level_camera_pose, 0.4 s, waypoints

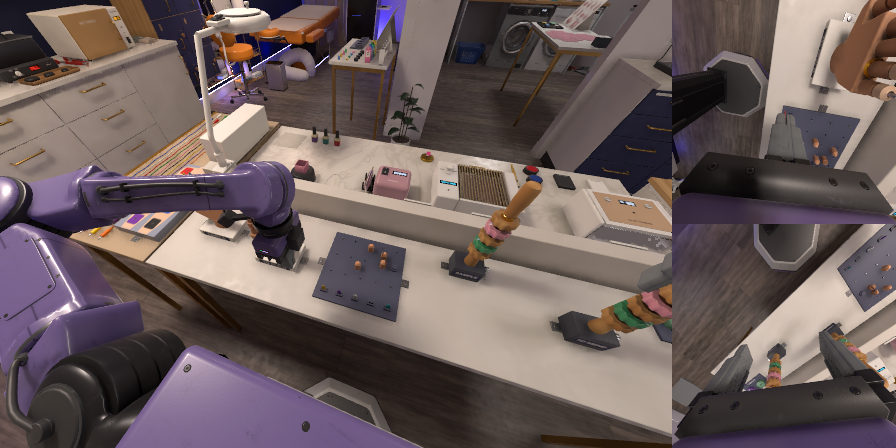R 373 224 75, 0 100 0, -65 0 76, 94. L -107 440 266, 1 100 0, 29 0 96, 0. Base. Camera 619, 0 76 65, 100 0 0
R593556269500600500435500576094 L473610317501600500529500596000 B500500500

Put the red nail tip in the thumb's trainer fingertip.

L444599331500600500530500596000
